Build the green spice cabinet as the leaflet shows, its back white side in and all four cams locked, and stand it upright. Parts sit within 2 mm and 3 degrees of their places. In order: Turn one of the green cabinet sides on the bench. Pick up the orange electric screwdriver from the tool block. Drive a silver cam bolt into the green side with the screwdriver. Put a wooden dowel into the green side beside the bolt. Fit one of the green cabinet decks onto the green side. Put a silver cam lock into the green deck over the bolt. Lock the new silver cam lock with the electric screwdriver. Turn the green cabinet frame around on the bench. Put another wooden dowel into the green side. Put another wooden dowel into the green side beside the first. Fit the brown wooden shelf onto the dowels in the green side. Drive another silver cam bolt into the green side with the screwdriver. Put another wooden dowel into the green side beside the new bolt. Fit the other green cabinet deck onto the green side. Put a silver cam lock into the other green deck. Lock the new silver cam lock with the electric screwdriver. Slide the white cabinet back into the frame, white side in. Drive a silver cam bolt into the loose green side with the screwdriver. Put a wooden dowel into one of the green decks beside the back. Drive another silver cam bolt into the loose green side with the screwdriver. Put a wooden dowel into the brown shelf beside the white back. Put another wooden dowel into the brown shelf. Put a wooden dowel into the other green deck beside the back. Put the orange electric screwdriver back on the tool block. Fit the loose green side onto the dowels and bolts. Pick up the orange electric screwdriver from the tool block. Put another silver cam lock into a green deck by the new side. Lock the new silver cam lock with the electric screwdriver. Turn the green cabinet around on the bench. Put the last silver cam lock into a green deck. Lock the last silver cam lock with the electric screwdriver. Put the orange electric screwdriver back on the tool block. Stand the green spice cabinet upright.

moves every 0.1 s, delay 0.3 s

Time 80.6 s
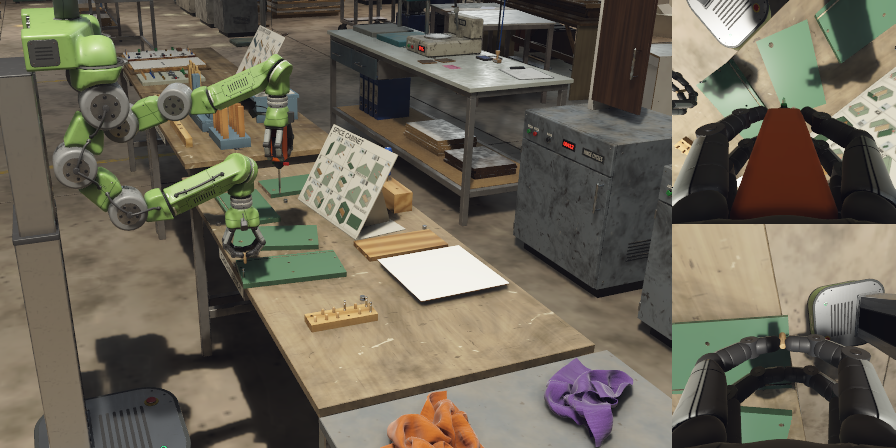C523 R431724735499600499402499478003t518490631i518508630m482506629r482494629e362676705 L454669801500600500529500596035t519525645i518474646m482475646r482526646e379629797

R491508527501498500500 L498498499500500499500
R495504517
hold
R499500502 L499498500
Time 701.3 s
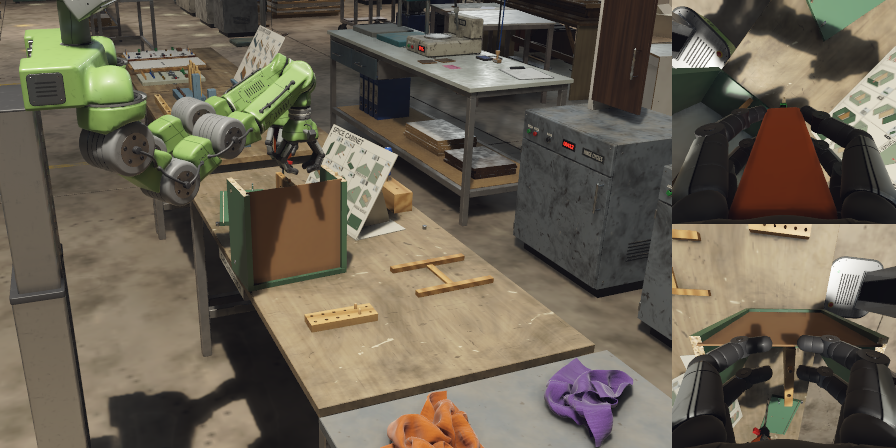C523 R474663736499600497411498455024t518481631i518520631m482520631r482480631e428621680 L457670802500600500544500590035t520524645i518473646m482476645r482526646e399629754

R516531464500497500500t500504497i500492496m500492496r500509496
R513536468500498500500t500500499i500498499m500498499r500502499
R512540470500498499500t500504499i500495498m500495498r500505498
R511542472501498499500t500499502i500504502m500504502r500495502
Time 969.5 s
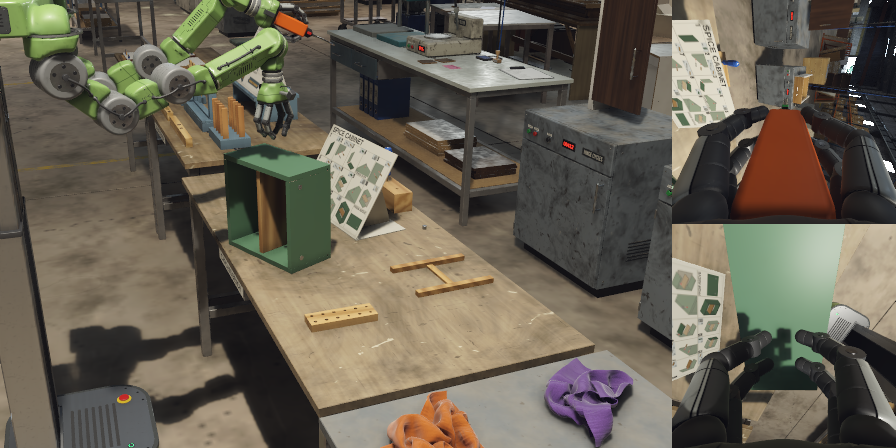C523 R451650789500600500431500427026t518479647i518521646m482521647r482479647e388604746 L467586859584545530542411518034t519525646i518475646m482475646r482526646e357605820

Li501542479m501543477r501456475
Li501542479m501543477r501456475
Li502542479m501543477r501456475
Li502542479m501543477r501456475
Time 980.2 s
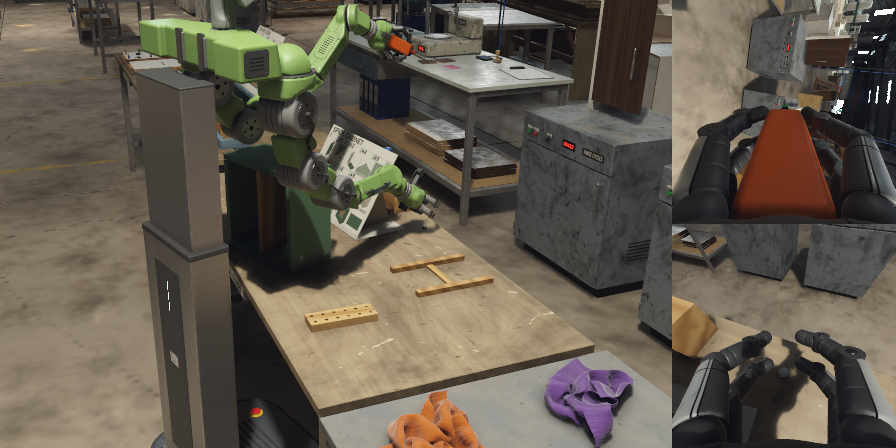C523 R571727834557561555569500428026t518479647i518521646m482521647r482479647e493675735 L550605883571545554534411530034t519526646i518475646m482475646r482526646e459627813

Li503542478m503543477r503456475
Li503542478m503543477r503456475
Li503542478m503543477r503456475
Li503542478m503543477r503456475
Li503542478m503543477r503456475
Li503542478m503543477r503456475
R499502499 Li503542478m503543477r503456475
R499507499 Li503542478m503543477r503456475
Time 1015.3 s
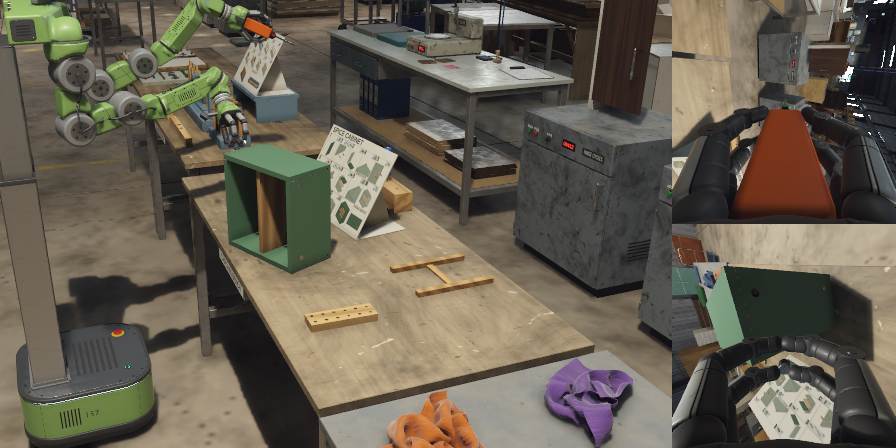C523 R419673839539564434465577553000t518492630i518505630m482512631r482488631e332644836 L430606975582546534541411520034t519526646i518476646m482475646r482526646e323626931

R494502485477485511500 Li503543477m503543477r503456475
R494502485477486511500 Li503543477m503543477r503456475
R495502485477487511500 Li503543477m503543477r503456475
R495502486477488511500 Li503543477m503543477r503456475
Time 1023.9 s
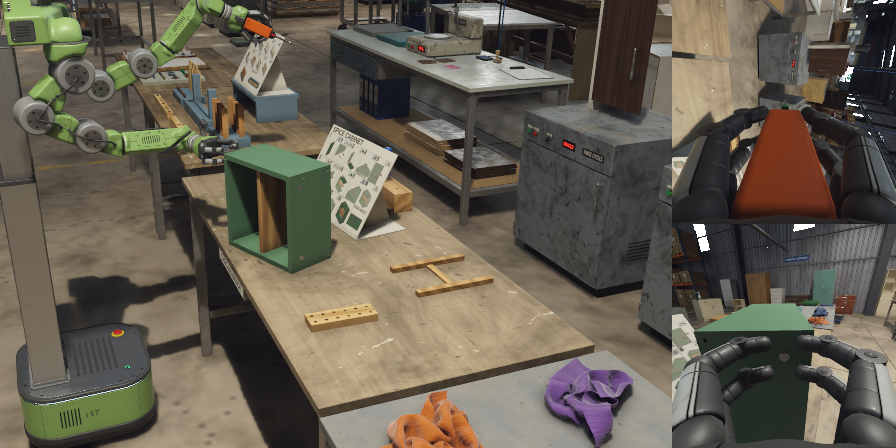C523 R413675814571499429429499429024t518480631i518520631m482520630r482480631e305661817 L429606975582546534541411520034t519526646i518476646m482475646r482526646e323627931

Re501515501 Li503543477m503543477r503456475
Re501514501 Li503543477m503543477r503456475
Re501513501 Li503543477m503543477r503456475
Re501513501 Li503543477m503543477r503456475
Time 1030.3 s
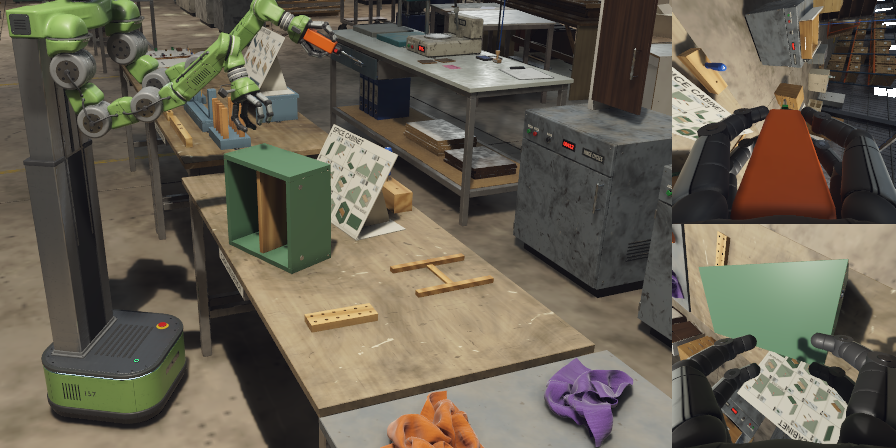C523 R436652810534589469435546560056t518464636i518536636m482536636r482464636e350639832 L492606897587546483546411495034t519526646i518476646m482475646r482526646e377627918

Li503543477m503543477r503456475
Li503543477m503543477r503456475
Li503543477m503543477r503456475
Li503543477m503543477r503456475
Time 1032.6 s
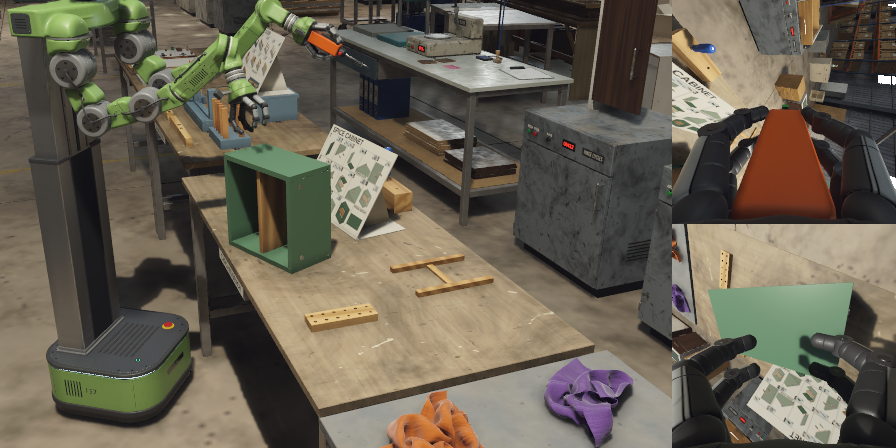C523 R435652805532589467438546563056t518464636i518536636m482536636r482464636e350639830 L494606887587545479544411491034t519526646i518476646m482475646r482526646e383627914

L463522484511508490500i503543477m503543477r503456475
L462523484512508490500i503543477m503543477r503456475
L462525484513509490500i503543477m503543477r503456475
L462525484512509490500i503543477m503543477r503456475
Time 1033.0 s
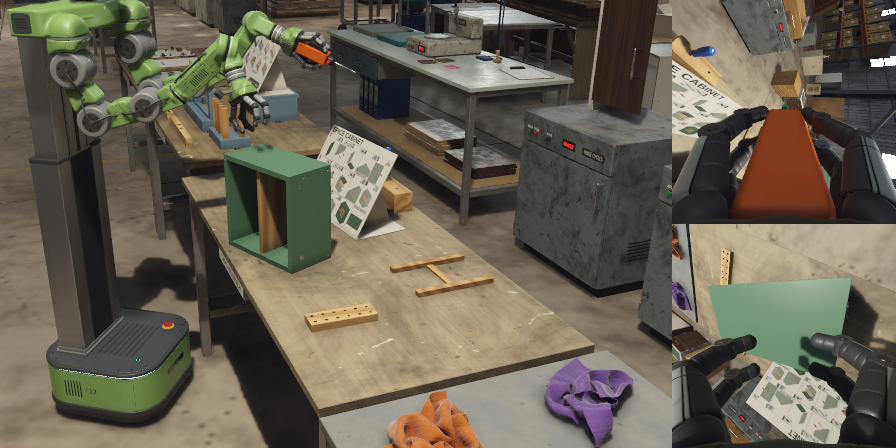C523 R435652806533588466438547562056t518464636i518536636m482536636r482464636e350639831 L483613882589538476533408477034t519526646i518476646m482475646r482526646e374639913

L462524484512508489500i503543477m503543477r503456475
L462524484512508489500i503543477m503543477r503456475
L462525484513509490500i503543477m503543477r503456475
L462525484513509490500i503543477m503543477r503456475
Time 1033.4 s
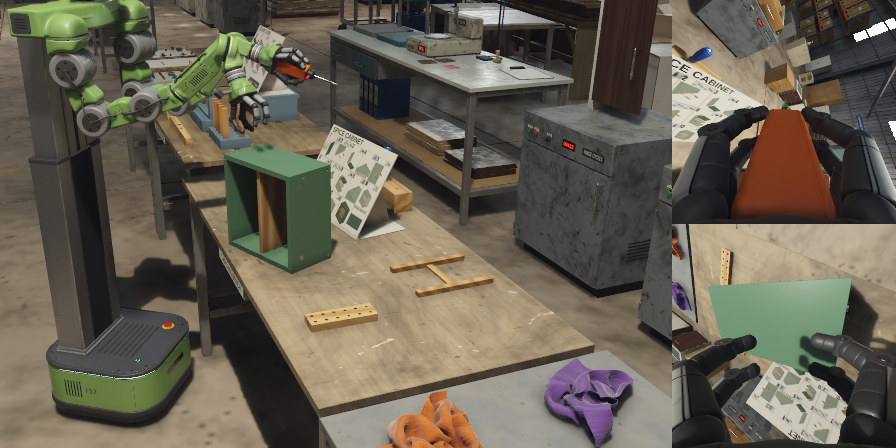C523 R435652806533588466438547563056t518464636i518536636m482536636r482464636e350639831 L467624875591528471514411457034t519526646i518476646m482475646r482526646e359656914

L462525484512508490500i503543477m503543477r503456475
L462525484512508490500i503543477m503543477r503456475
L462525484512509489500i503543477m503543477r503456475
L462525484512509489500i503543477m503543477r503456475
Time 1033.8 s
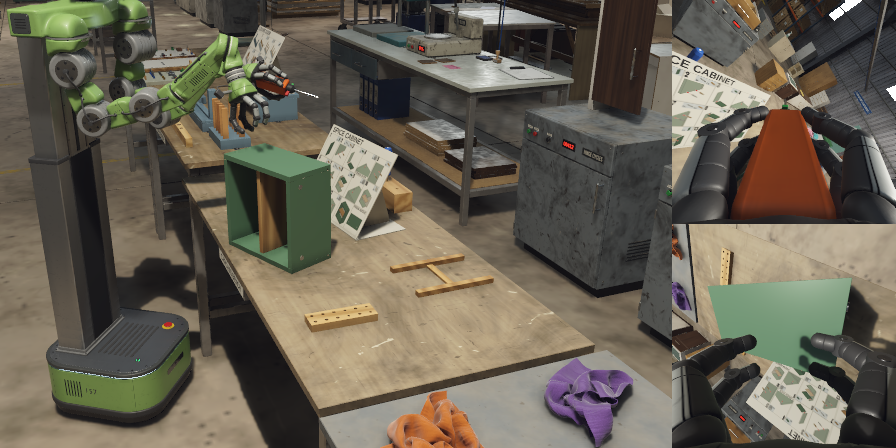C523 R435652806533588466438547563056t518464636i518536636m482536636r482464636e350639831 L451635868591519464494420441034t519526646i518476646m482475646r482526646e342669918

L463525484512509490500i503543477m503543477r503456475
L463525484512509490500i503543477m503543477r503456475
L462524484512509489500i503543477m503543477r503456475
L462524484513508489500i503543477m503543477r503456475
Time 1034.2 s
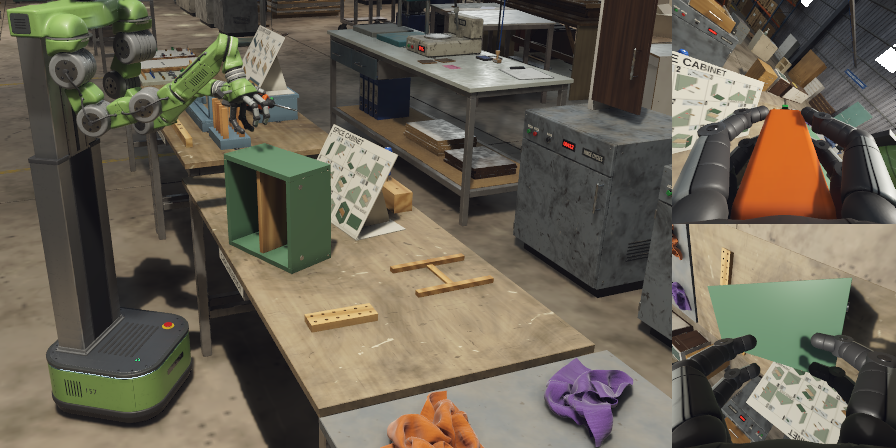C523 R435652806533588466438547562056t518464636i518536636m482536636r482464636e350639831 L435645861589512456474434429034t519526646i518476646m482475646r482526646e326677925

L462525484513508489500i503543477m503543477r503456475
L462525484512509489500i503543477m503543477r503456475
L462524484512509490500i503543477m503543477r503456475
L462525484512509490500i503543477m503543477r503456475
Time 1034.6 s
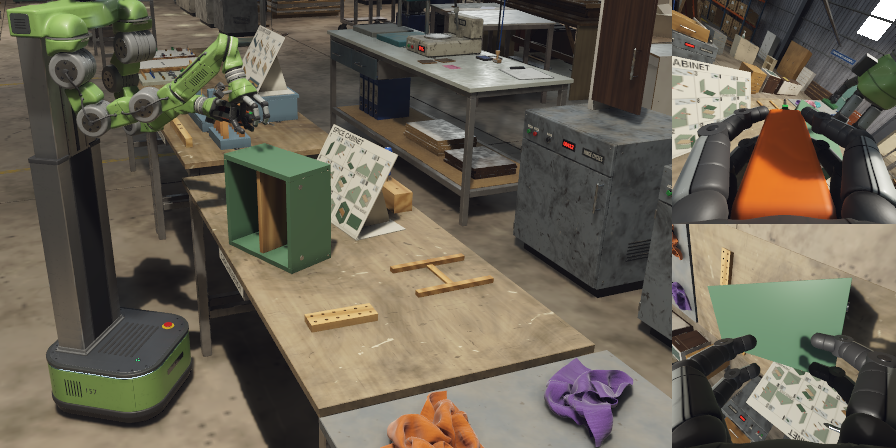C523 R435652806533588466438547562056t518464636i518536636m482536636r482464636e350639831 L419656854585507447456454423034t519526646i518476646m482475646r482526646e313680934

L462524484512509489500i503543477m503543477r503456475
L464524485512508490500i503543477m503543477r503456475
L466522485511508491500i503543477m503543477r503456475
L471518488509507492500i503543477m503543477r503456475
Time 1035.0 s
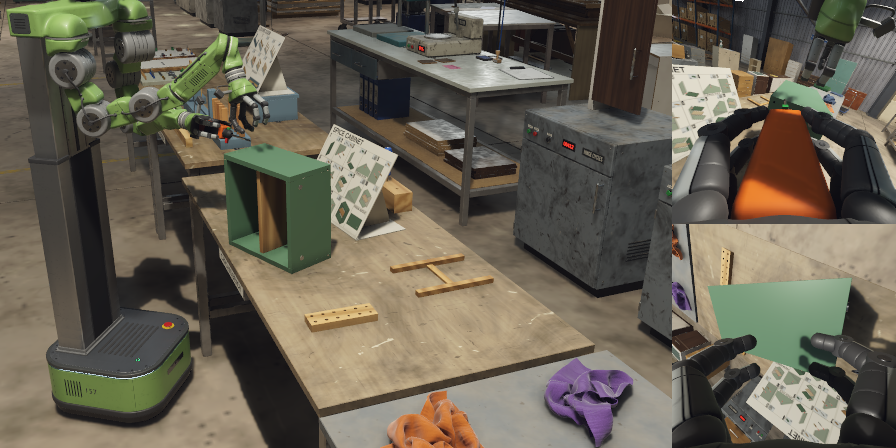C523 R435652806533588466438547562056t518464636i518536636m482536636r482464636e350639831 L402667847578504438440477423034t519526646i518476646m482475646r482526646e307681944

L479513492507505494500i503543477m503543477r503456475
L487507495504503497500i503543477m503543477r503456475
Li503543477m503543477r503456475
Li503543477m503543477r503456475
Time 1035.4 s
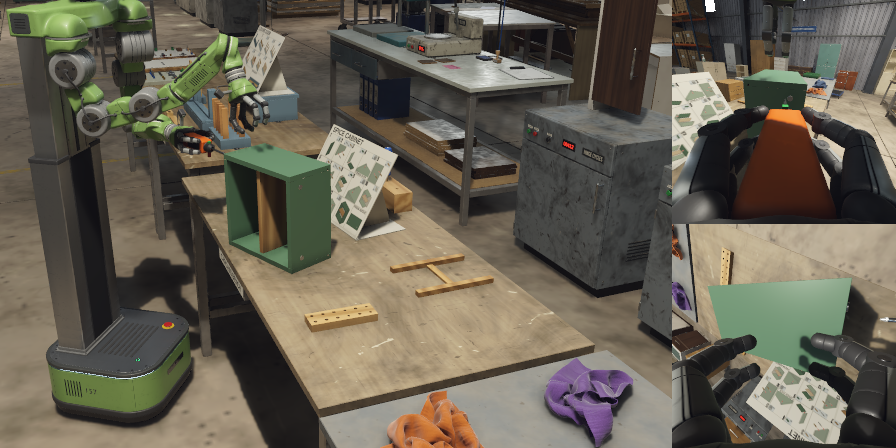C523 R435652806533588466438547562056t518464636i518536636m482536636r482464636e350639831 L389676841572504431431497428034t519526646i518476646m482475646r482526646e306682951

Li503543477m503543477r503456475
Li503543477m503543477r503456475
Li503543477m503543477r503456475
Li503543477m503543477r503456475
L499500500i503543477m503543477r503456475
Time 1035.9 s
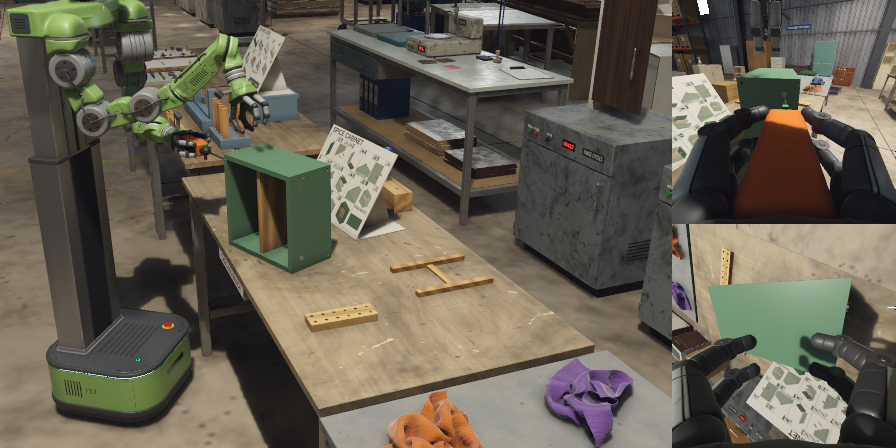C523 R435652806533588466438547562056t518464636i518536636m482536636r482464636e350639831 L387677841571505429429500429034t519526646i518476646m482475646r482526646e306683952

Li503543477m503543477r503456475
Li503543477m503543477r503456475
Li503543477m503543477r503456475
Li503543477m503543477r503456475
Li503543477m503543477r503456475
Li503543477m503543477r503456475
Li503543477m503543477r503456475
Li503543477m503543477r503456475
Li503543477m503543477r503456475
Li503543477m503543477r503456475
Li503543477m503543477r503456475
Li503543477m503543477r503456475
R499503501 Li503543477m503543477r503456475
R499508501 Li503543477m503543477r503456475
R499516501 Li503543477m503543477r503456475
R499523501 Li503543477m503543477r503456475
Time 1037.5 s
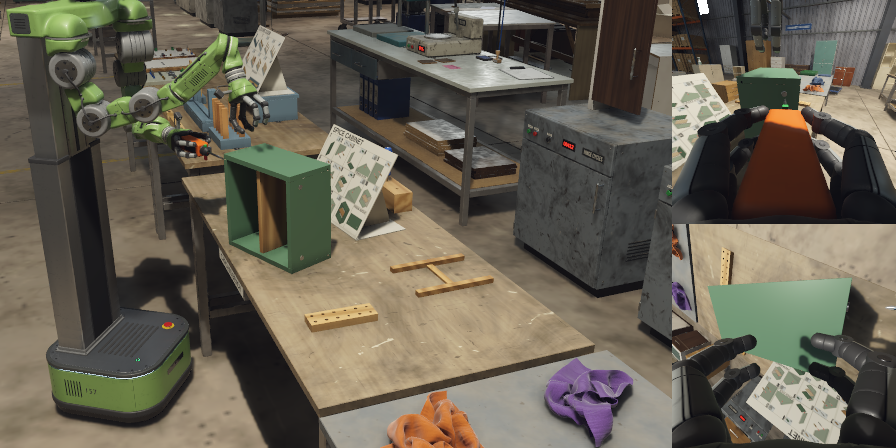C523 R435652806533588466438547562056t518464636i518536636m482536636r482464636e350639831 L387677841571505429429500429034t519526646i518476646m482475646r482526646e306683952

R499524501 Li503543477m503543477r503456475
R500520501501500500500 Li503543477m503543477r503456475
R499514500 Li503543477m503543477r503456475
R499510500 Li503543477m503543477r503456475
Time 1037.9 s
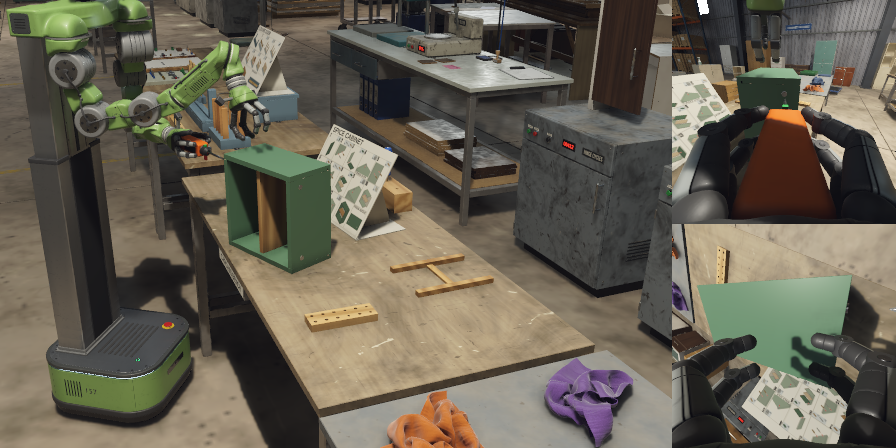C523 R435659806533588466438547563056t518464636i518536636m482536636r482464636e349644831 L387677841571505429429500429034t519526646i518476646m482475646r482526646e306683952

Li503543477m503543477r503456475
Li503543477m503543477r503456475
R499502500 Li503543477m503543477r503456475
Li503543477m503543477r503456475
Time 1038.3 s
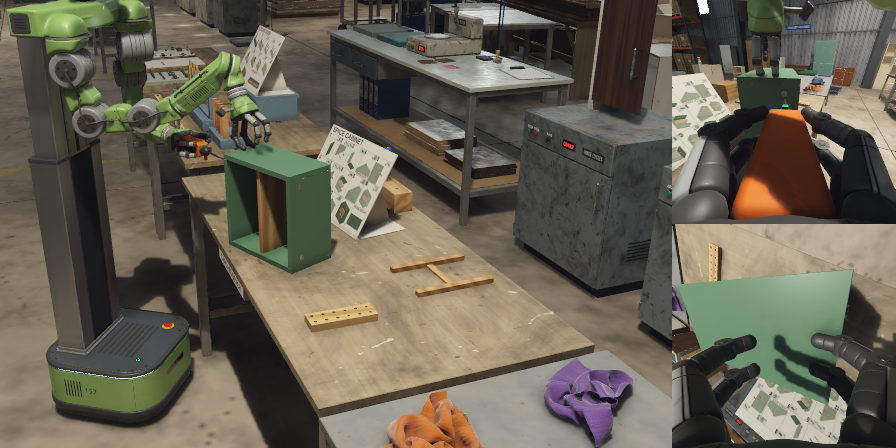C523 R435665807533588467438547563055t518464636i518535635m482536636r482464636e348649831 L387677841571505429429500429034t519526646i518476646m482475646r482526646e306683952

Ri500502501m500502501 Li503543477m503543477r503456475
R499504500 Li503543477m503543477r503456475
R499507500i500503501 Li503543477m503543477r503456475
R499510500i500503502 Li503543477m503543477r503456475
R499511499i500505502m500504502 Li503543477m503543477r503456475
R500512499 L500500499i503543477m503543477r503456475
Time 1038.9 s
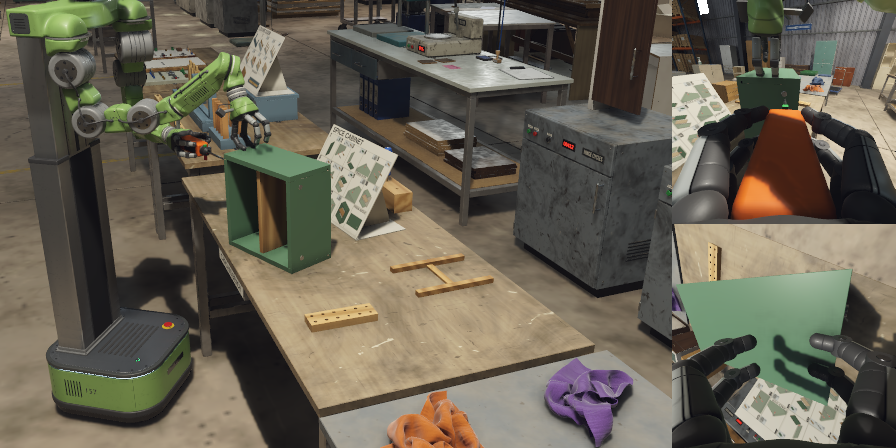C523 R435666807533588467438547563054t518464636i518534635m482534635r482464636e348649831 L387677841571504429429500429034t519526646i518476646m482475646r482526646e306683952

R501513498i500508503m500507503 Li503543477m503543477r503456475
Ri500509504m500508503 Li503543477m503543477r503456475
Ri500510504m500509503 Li503543477m503543477r503456475
Ri500511504m500510503 Li503543477m503543477r503456475
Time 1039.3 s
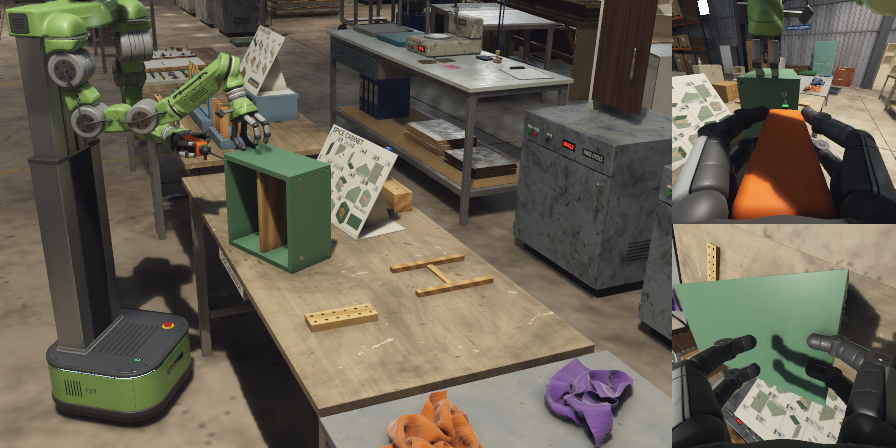C523 R435666807533589468438547563051t518464636i518531634m482532634r482464636e348649831 L387677841571504429429500429034t519526646i518476646m482475646r482526646e306683952

Ri500512505m500511504 Li503543477m503543477r503456475
Ri500513505m500512504 Li503543477m503543477r503456475
R501514498i500514505m500513504 Li503543477m503543477r503456475
Ri500515505 Li503543477m503543477r503456475
Rm500513504 Li503543477m503543477r503456475
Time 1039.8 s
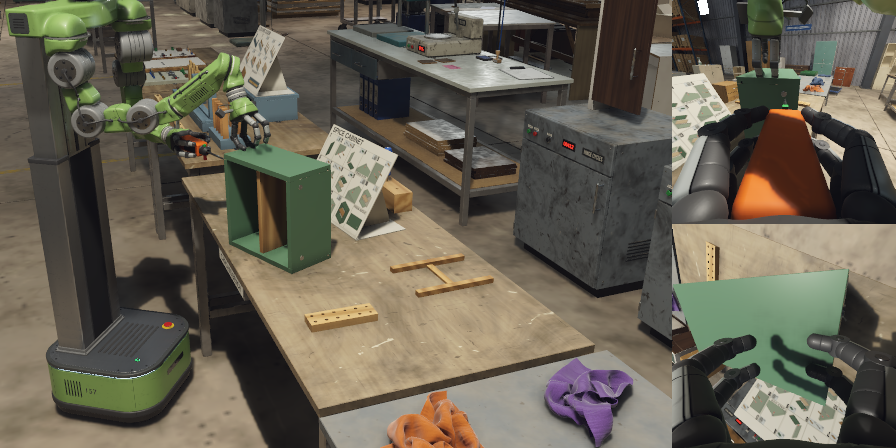C523 R435666807533589468438546563052t518464636i518532634m482532635r482464636e348649831 L387677841571504429429500429034t519526646i518476646m482475646r482526646e306683952

Ri500516504m500514503 Li503543477m503543477r503456475
Ri500517504m500514503 Li503543477m503543477r503456475
R500516499m500515503 Li503543477m503543477r503456475
Ri500518504 Li503543477m503543477r503456475
R500515499m500516503 Li503543477m503543477r503456475
Ri500519504 Li503543477m503543477r503456475
Ri500519504m500517503 L502500499i503543477m503543477r503456475
Ri500520504 L502500498i503543477m503543477r503456475
Rm500517503 L502500498i503543477m503543477r503456475
Ri500520504m500517503 Li503543477m503543477r503456475
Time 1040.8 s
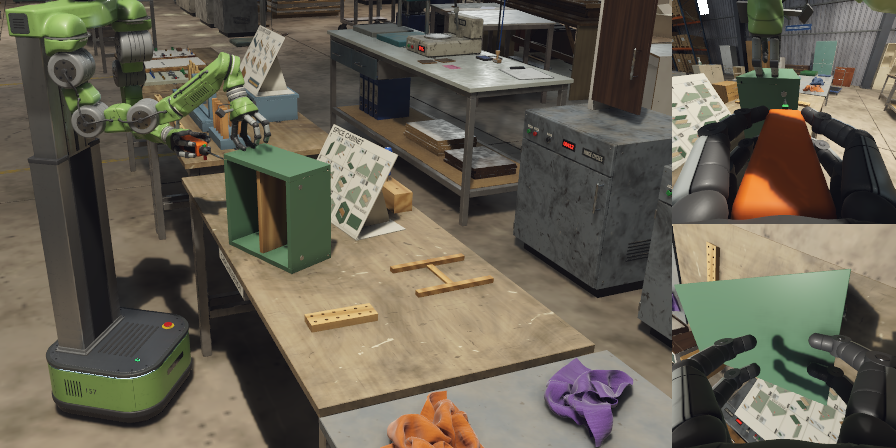C523 R435666807533589468438546563053t518464636i518534635m482534635r482464636e348649831 L387677841571504429429500429034t519526646i518476646m482475646r482526646e307683952

Ri500520504m500517503 Li503543477m503543477r503456475
Ri500521504 Li503543477m503543477r503456475
R499515500m500517503 L501500498i503543477m503543477r503456475
Rm500518503 L504500495i503543477m503543477r503456475
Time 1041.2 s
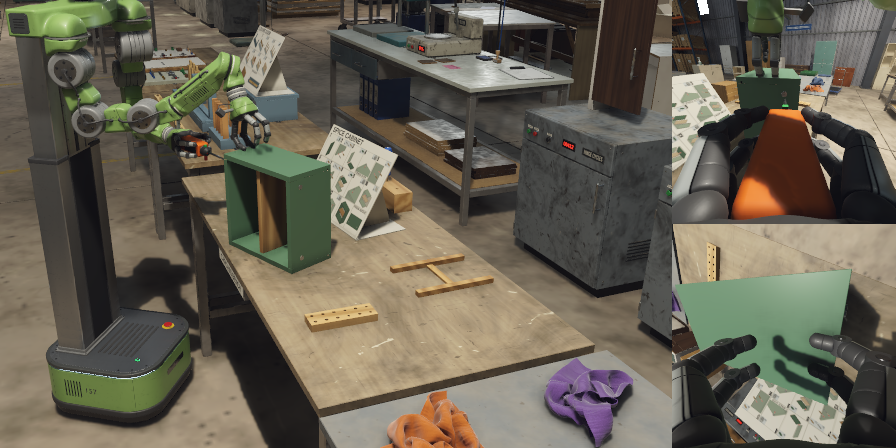C523 R435666807533589468438546563054t518464636i518534636m482535636r482464636e348649831 L387677840571504429429500429034t519526646i518476646m482475646r482526646e307683952

Ri500521503 L509499492i503543477m503543477r503456475
Ri500521503m500517502 L514500487i503543477m503543477r503456475
R499516500 L516500485501499500500i503543477m503543477r503456475
L512500488i503543477m503543477r503456475
Ri500522503m500517502 L507499492i503543477m503543477r503456475
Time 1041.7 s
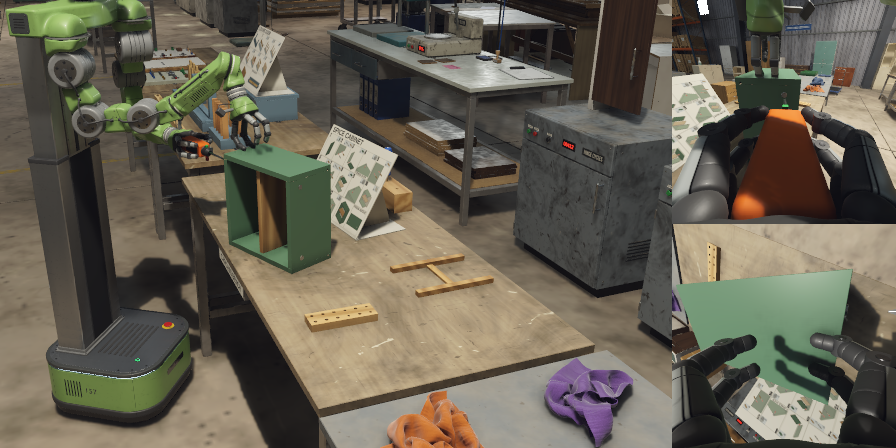C523 R435665807533589468438546563055t518464636i518535636m482536636r482464636e348649831 L389677839571504429429500429034t519526646i518476646m482475646r482526646e307683949

R499515500 Li503543477m503543477r503456475
Li503543477m503543477r503456475
Ri500521502 L500500500i503543477m503543477r503456475
Li503543477m503543477r503456475
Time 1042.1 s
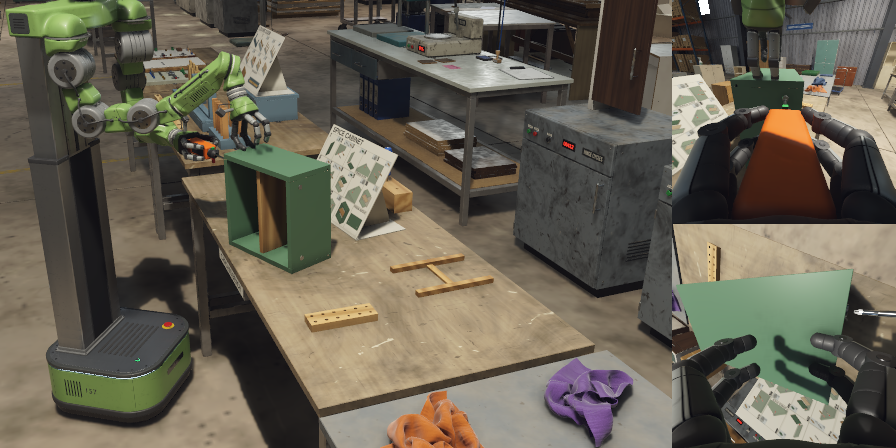C523 R435665807533589468438546564055t518464636i518535636m482536636r482464636e348648831 L395677833571505430430500429034t519526646i518476646m482475646r482526646e311684943

Rm500516501 Li503543477m503543477r503456475
Li503543477m503543477r503456475
Li503543477m503543477r503456475
Li503543477m503543477r503456475
Rm500514502 Li503543477m503543477r503456475
Li503543477m503543477r503456475
Li503543477m503543477r503456475
Li503543477m503543477r503456475
Rm500513502 Li503543477m503543477r503456475
L499500500i503543477m503543477r503456475
Li503543477m503543477r503456475
Ri500520502m500512502 Li503543477m503543477r503456475
Li503543477m503543477r503456475
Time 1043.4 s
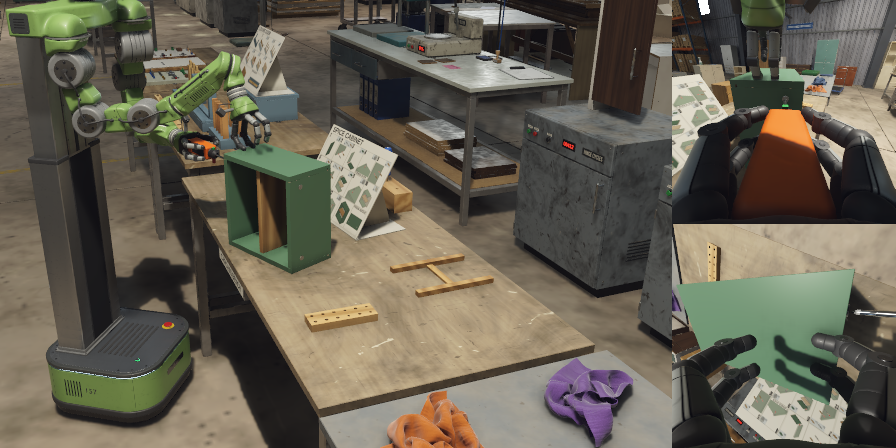C523 R435665806533589468438546563056t518464636i518536636m482537636r482464636e348648831 L395678833571505430430500429034t519526646i518476646m482475646r482526646e311684943

Li503543477m503543477r503456475
Ri500519503 Li503543477m503543477r503456475
Rm500511503 Li503543477m503543477r503456475
L500499499i503543477m503543477r503456475
Li503543477m503543477r503456475
Rm500511503 Li503543477m503543477r503456475
Li503543477m503543477r503456475
Rm500511503 Li503543477m503543477r503456475
Li503543477m503543477r503456475
Rm500510503 L501500498i503543477m503543477r503456475
L503500497i503543477m503543477r503456475
Ri500520503 L503499496i503543477m503543477r503456475
L503499496i503543477m503543477r503456475
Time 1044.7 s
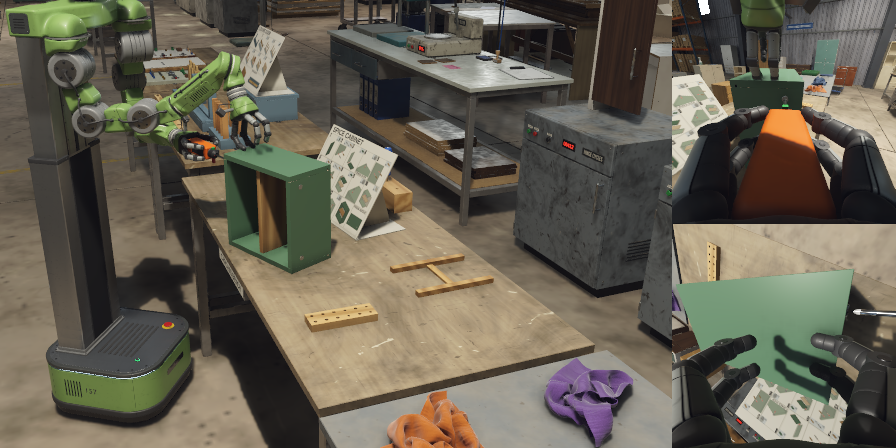C523 R435665807533589468438546563056t518464636i518536636m482537636r482464636e348648831 L395677833571505430430500429034t519526646i518476646m482475646r482526646e311684943

L503500497i503543476m503543477r503456475
Li503543476m503543477r503456475
L503499497i503543477m503543477r503456475
Li503542477m503543477r503456475
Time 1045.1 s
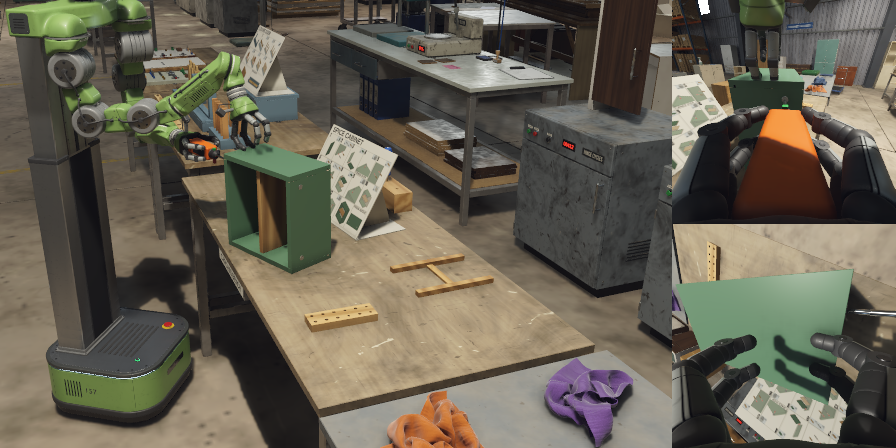C523 R435665807533589468438546563055t518464636i518535636m482536636r482464636e348648831 L396678832571505430430500429034t519526646i518476646m482475646r482526646e312684941

Ri500522503 L503499496i503542477m503543477r503456475
Li503542477m503543477r503456475
Ri500522502 Li503542477m503543477r503456475
L503499497i503542477m503543477r503456475
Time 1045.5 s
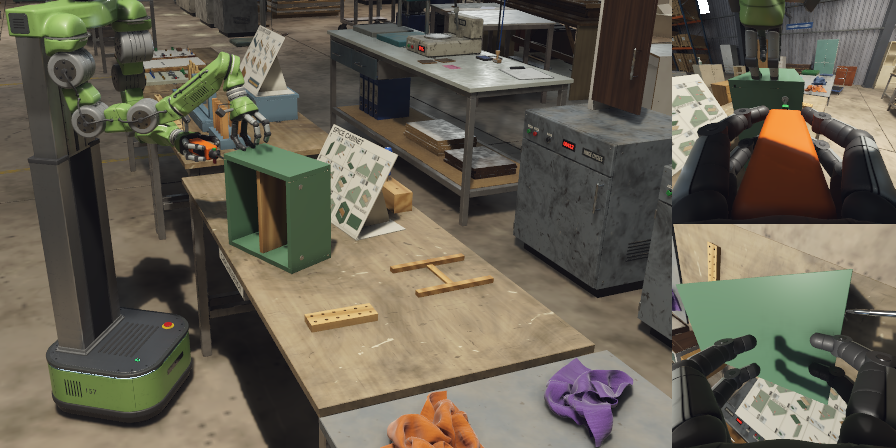C523 R435665807533589468438546563055t518464636i518535636m482536636r482464636e348649831 L396678832571505430430500429034t519526646i518476646m482475646r482526646e312684941

Li503542477m503543477r503456475
Rm500511502 Li503542477m503543477r503456475
Ri500523502 Li503542477m503543477r503456475
L503500496i503542477m503543477r503456475
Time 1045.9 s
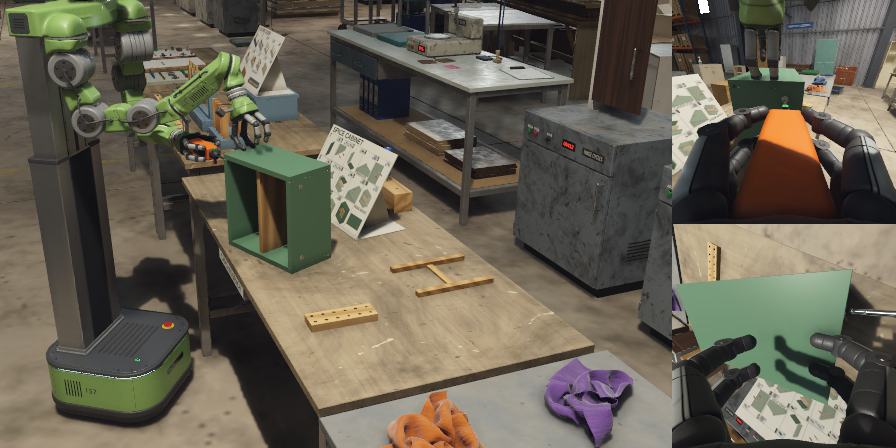C523 R435665807533589468438546563055t518464636i518535636m482536636r482464636e348649831 L396678832571505430430500429034t519526646i518476646m482475646r482526646e312684941

Li503542477m503543477r503456475
Rm500512502 Li503542477m503543477r503456475
Li503542477m503543477r503456475
Ri500524502 L504499496i503542477m503543477r503456475
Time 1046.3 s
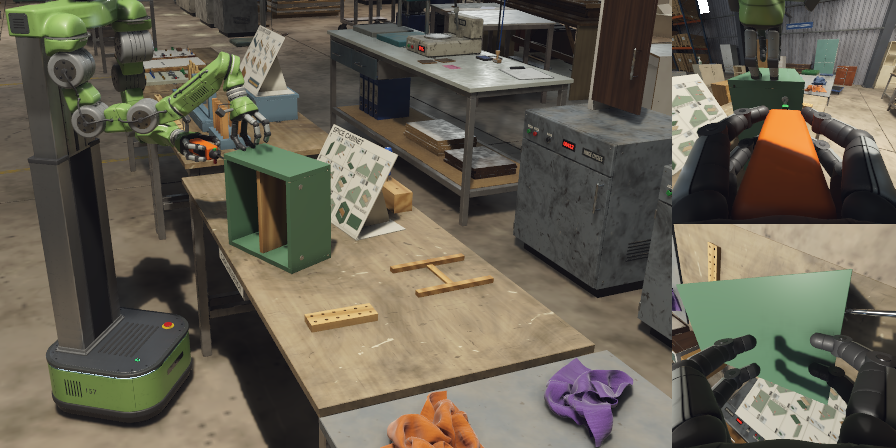C523 R435665807533589468438547563055t518464636i518535636m482536636r482464636e348649831 L396678832571505430430500429034t519526646i518476646m482475646r482526646e312684941

R499516500 Li503542477m503543477r503456475
Li503542477m503543477r503456475
Li503542477m503543477r503456475
Li503543477m503543477r503456475
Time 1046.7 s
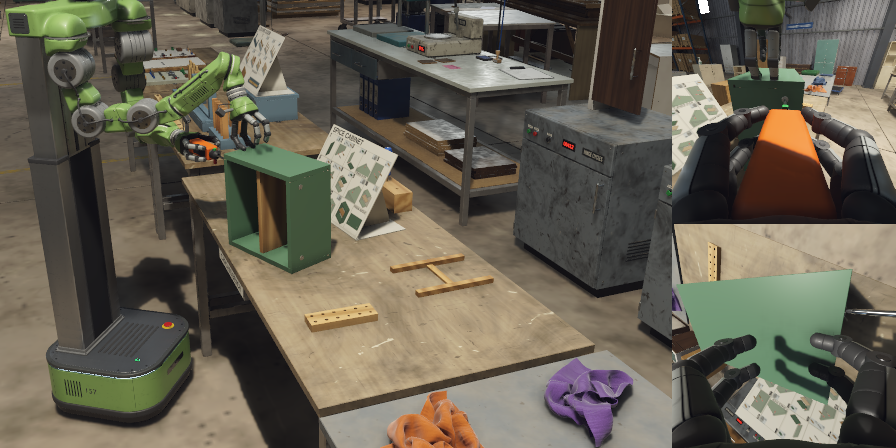C523 R435665807533588467438547563055t518464636i518535636m482536636r482464636e348649831 L396678832571505430430500429034t519526646i518476646m482475646r482526646e312684941

L503500496i503543477m503543477r503456475
Ri500525502 Li503543477m503543477r503456475
Ri500525501 Li503543477m503543477r503456475
Li503543477m503543477r503456475
Li503543477m503543477r503456475
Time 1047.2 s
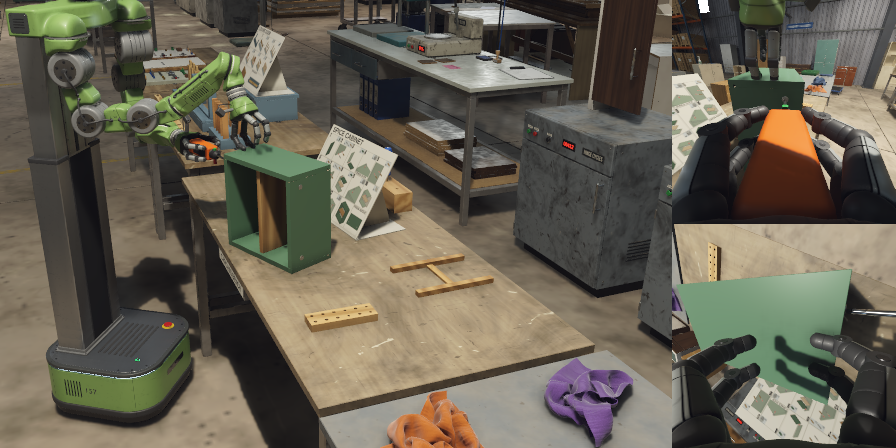C523 R435665807533588467438547563055t518464636i518535636m482536636r482464636e348649831 L396678832571505430430500429034t519526646i518476646m482475646r482526646e312684941

Li503543477m503543477r503456475
Ri500525502 Li503543477m503543477r503456475
Li503543477m503543477r503456475
Rm500513502 Li503543477m503543477r503456475
Rm500513501 Li503543477m503543477r503456475
Li503542477m503543477r503456475
Li503542477m503543477r503456475
Li503543477m503543477r503456475
Li503543477m503543477r503456475
Rm500512502 Li503543477m503543477r503456475
L501499498i503542477m503543477r503456475
Ri500526502 L497498502i503542477m503543477r503456475
L490498509i503542477m503543477r503456475
L483498516i503542477m503543477r503456475
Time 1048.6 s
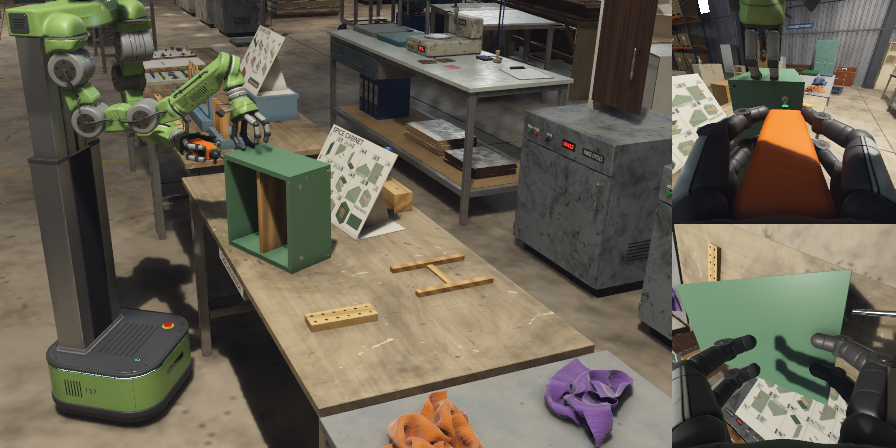C523 R435665807533588467438547563056t518464636i518536636m482537636r482464636e348649831 L396678832571505430430500429034t519526646i518476646m482475646r482526646e312684941

R499515500m500510503 L483499517i503542477m503543477r503456475
Ri500524503 L487499512i503542477m503543477r503456475
Ri500523503m500509503 L493499506i503542477m503543477r503456475
L498500502500500500500i503542477m503543477r503456475
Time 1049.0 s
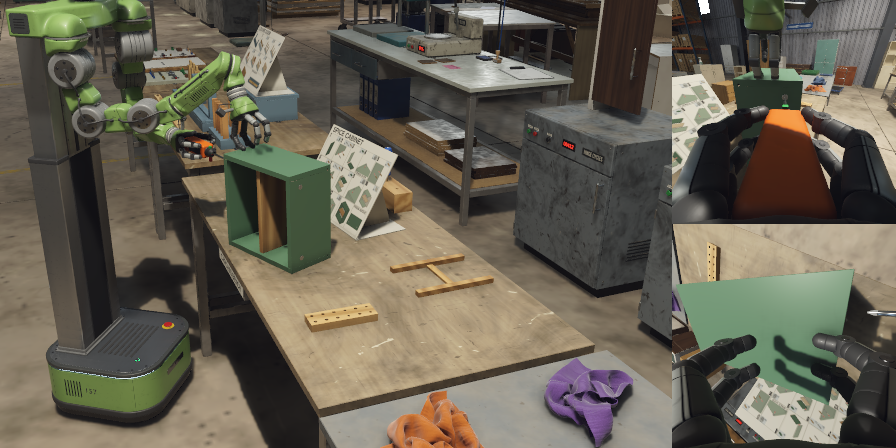C523 R435665807533589468438546563057t518464636i518537635m482538635r482464636e348648831 L391677837571505430430500429034t519526646i518476646m482475646r482526646e309683946

Rm500508503 Li503542477m503543477r503456475
Li503542477m503543477r503456475
Ri500522503m500507503 Li503542477m503543477r503456475
Li503542477m503543477r503456475
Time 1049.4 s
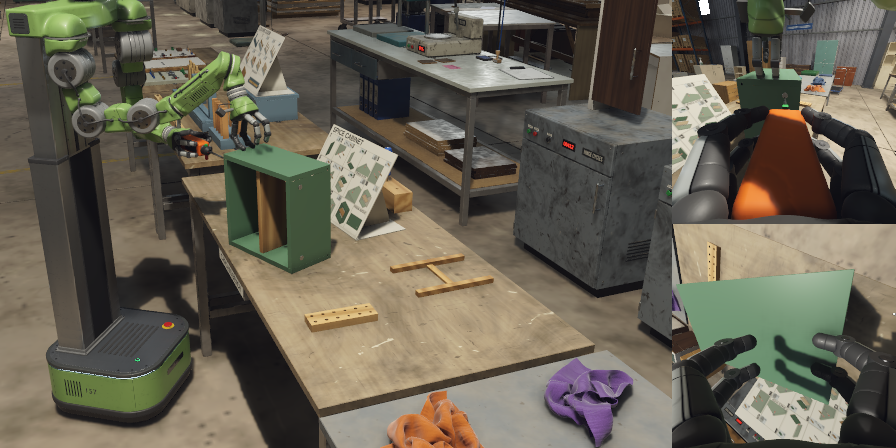C523 R435665807533589468438546563057t518464636i518537636m482538636r482464636e348648831 L388677840571505430430500429034t519526646i518476646m482475646r482526646e307682951

Ri500522503 Li503542477m503543477r503456475
Ri500522503m500507502 Li503542477m503543477r503456475
Li503542477m503543477r503456475
Rm500506502 Li503542477m503543477r503456475
Ri500521503 Li503542477m503543477r503456475
Li503542477m503543477r503456475
Li503542477m503543477r503456475
Rm500505502 Li503542477m503543477r503456475
L501500498i503542477m503543477r503456475
Li503542477m503543477r503456475
Li503542477m503543477r503456475
Li503542477m503543477r503456475
Ri500521503m500505502 Li503542477m503543477r503456475
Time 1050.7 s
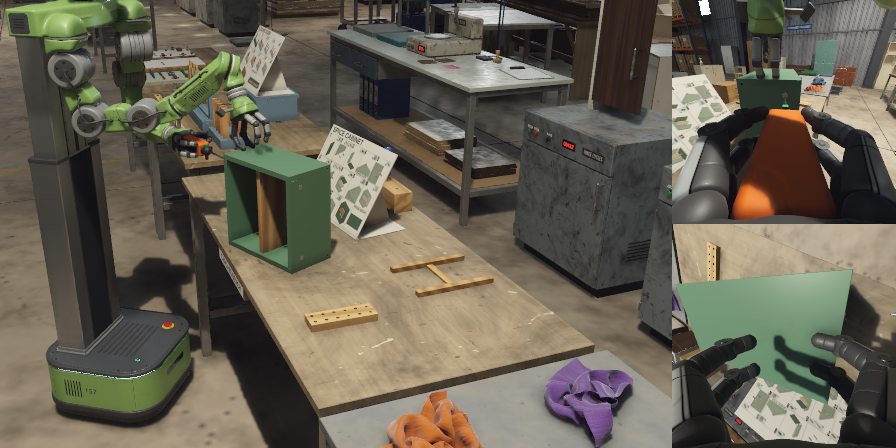C523 R435665807533589468438546563056t518464636i518536636m482537636r482464636e348648831 L388677840571504430430500429034t519526646i518476646m482475646r482526646e307683950

R501501499500500500500 Li503542477m503543477r503456475
R501503498499500500500m500504502 Li503542477m503543477r503456475
R501503498497500498500m500501500 Li503542477m503543477r503456475
R499494498i500512502m500496499 Li503542477m503543477r503456475
R499483498498500499500i500510502m500496498 Li503542477m503543477r503456475
R499476499i500504501 L498500500i503542477m503543477r503456475
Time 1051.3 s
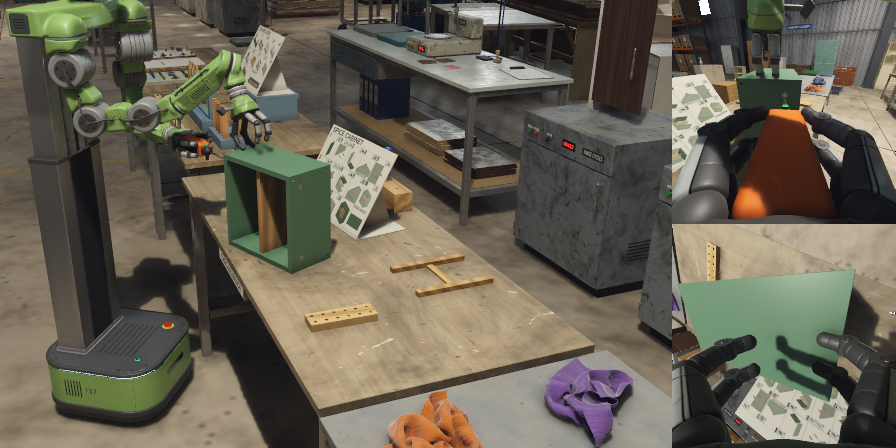C523 R436664806533589468437546563063t518464636i518543637m482541638r482464636e349647831 L389677839571505430430500429034t519526646i518476646m482475646r482526646e307683950

R499478500i500487498m500498499 Li503542477m503543477r503456475
R498488500i500484497 Li503542477m503543477r503456475
R498495500i500486497 Li503542477m503543477r503456475
Li503542477m503543477r503456475
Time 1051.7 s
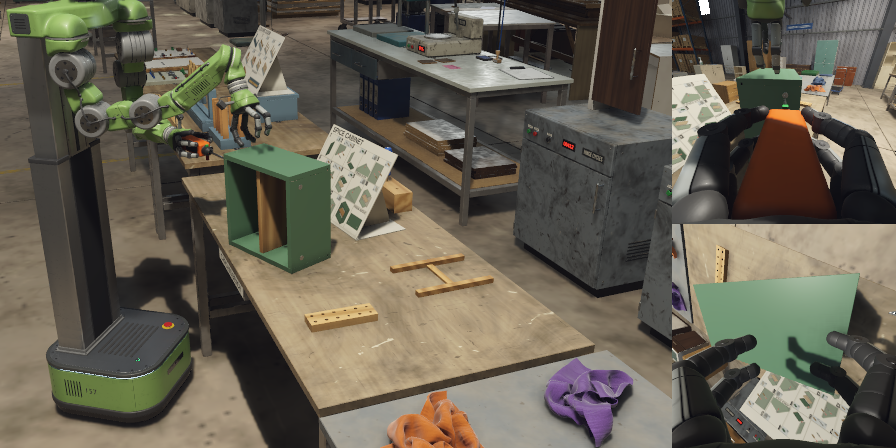C523 R436658806533588466437547562073t518464636i518553639m482537636r482464636e350644831 L389677839571505430430500429034t519526646i518476646m482475646r482526646e307683951

Li503542477m503543477r503456475
Li503542477m503543477r503456475
Li503542477m503543477r503456475
Li503542477m503543477r503456475
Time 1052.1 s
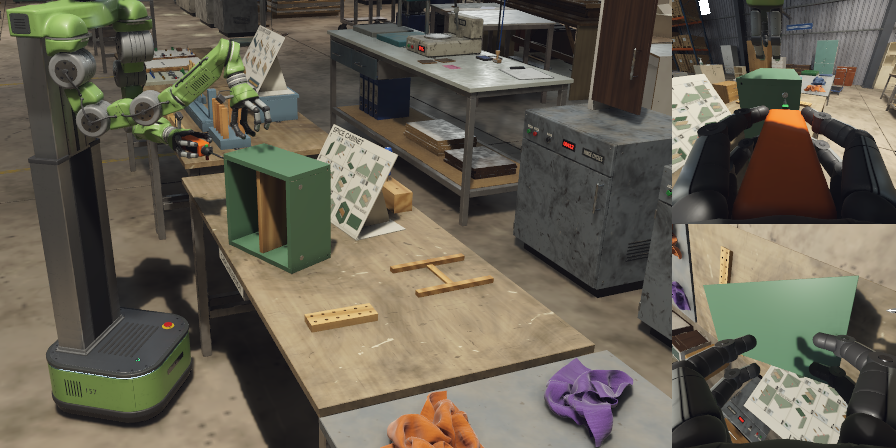C523 R436655806533588466438548562057t518464636i518537636m482536636r482464636e350642831 L389677839571505430430500429034t519526646i518476646m482475646r482526646e307683951

Li503542477m503543477r503456475
Li503542477m503543477r503456475
Li503542477m503543477r503456475
Li503542477m503543477r503456475
R499498500 L499498500i503542477m503543477r503456475
R499494501 L499493500i503542477m503543477r503456475
R498487501 L498487500i503542477m503543477r503456475
R498477500 L498477500i503542477m503543477r503456475
R498468500 L498467500i503542477m503543477r503456475
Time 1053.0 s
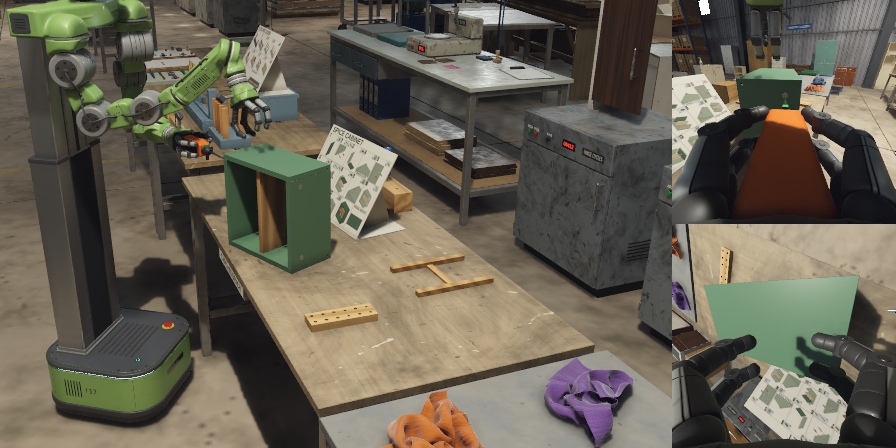C523 R436655805533588466438548562057t518464636i518537636m482536636r482464636e350642831 L389677839571505430430500429034t519526646i518476646m482475646r482526646e307683951

R499459500 L499459501i503542477m503543477r503456475
R499456500 L499455500i503542477m503543477r503456475
R498459500 L498459500i503542477m503543477r503456475
R498467501 L498466500i503542477m503543477r503456475e505498491
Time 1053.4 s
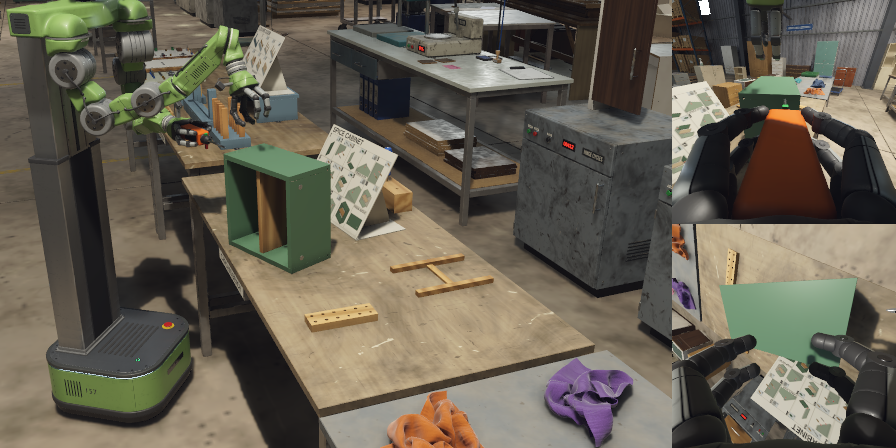C523 R436644806533588466438548562057t518464636i518537636m482536636r482464636e352635831 L389665839571505430430500429034t519526646i518476646m482475646r482526646e308680950

R499477501 L499477500i503542477m503543477r503456475e504502491
R499487500 L499487500i503542477m503543477r503456475e503503494
R498494500 L499494500i503542477m503543477r503456475
R498498500 Li503542477m503543477r503456475
